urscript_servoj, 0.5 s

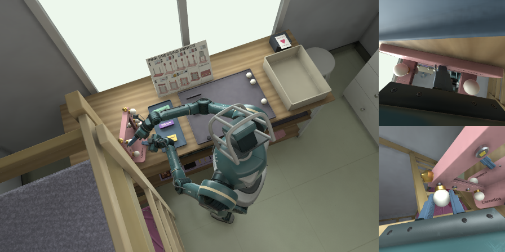R joints 61 8 -56 70 65 -45 39, 622 107 252, 44 74 -50, 28 -64 -71, 34. L joints 38 -3 -57 56 -28 -58 -98, 632 27 37, 84 17 -51, -21 98 -3, 0. Torso joints 422. Base. Camera -21 467 1800, 22 -35 -91, -90 -43 -6
servoj([1.0574, 0.1371, -0.9733, 1.2144, 1.1411, -0.7898, 0.6892]) # right
rq_move(176) # right
servoj([0.6685, -0.0442, -0.9995, 0.9705, -0.4858, -1.0201, -1.7141]) # left
rq_move(255) # left
set_torso([0.422])
set_base([0.000, 0.000, 0.0000])

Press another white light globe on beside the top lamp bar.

servoj([1.0802, 0.0865, -0.9677, 1.1104, 1.1755, -0.7754, 0.6255]) # right
rq_move(255) # right
servoj([0.6678, -0.0575, -0.9936, 0.8916, -0.4365, -0.9908, -1.7272]) # left
rq_move(254) # left
set_torso([0.420])
